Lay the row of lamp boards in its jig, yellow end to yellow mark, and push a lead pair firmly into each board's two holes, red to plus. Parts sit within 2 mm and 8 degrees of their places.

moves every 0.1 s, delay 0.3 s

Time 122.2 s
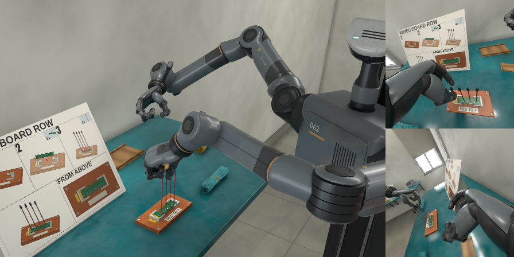C525 R476643573545548425413505451019t517522608i526571609m506544574r487540567e556587616 L487652501507595532600496492006t517470624i525438625m506456575r487460567e571607417

L500456499t500510500i501490500
L500453500
L500455500
L501471501t500501500
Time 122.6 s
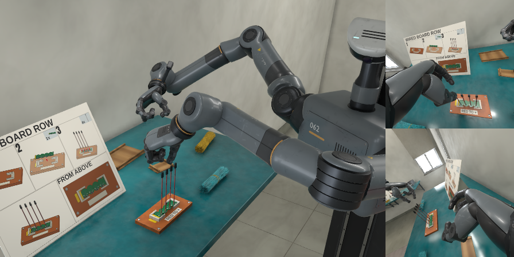C525 R476643573545548425413505451019t517522608i526571609m506544574r487540567e556587616 L487636501506595532600496493013t517474624i525433625m506456575r487460567e572597418

hold
hold
L499500499
hold
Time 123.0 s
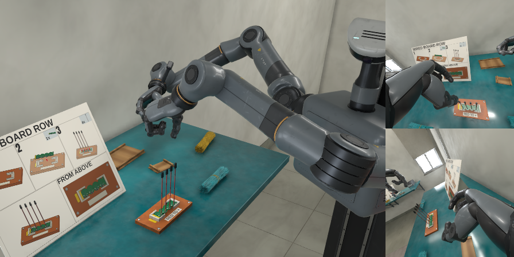C525 R476643573545548425413505451019t517522608i526571609m506544574r487540567e556587616 L487621501507595532600495492022t517480624i526427625m506456575r487460567e573593420

hold
hold
hold
hold
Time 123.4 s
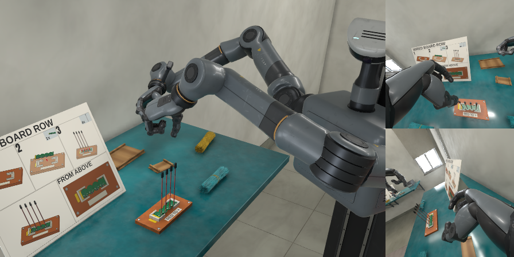C525 R476643573545548425413505451019t517522608i526571609m506544574r487540567e556587616 L487621501507595532600495492022t517480624i526427625m506456575r487460567e573593420

hold
hold
hold
hold
